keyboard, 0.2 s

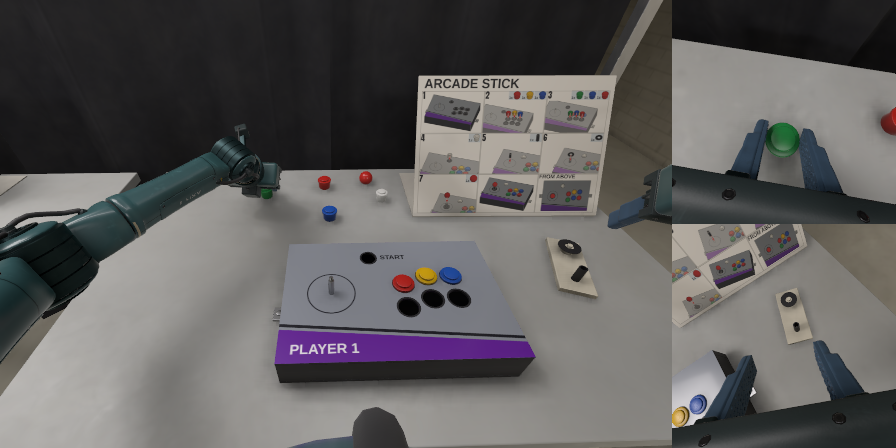R 380 243 282, 23 78 58, 93 1 -37, 60. L -172 421 638, 5 73 68, 100 1 -8, 33. Base. Camera 453, 0 65 76, 100 0 0

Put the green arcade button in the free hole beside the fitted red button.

L> r5 x33
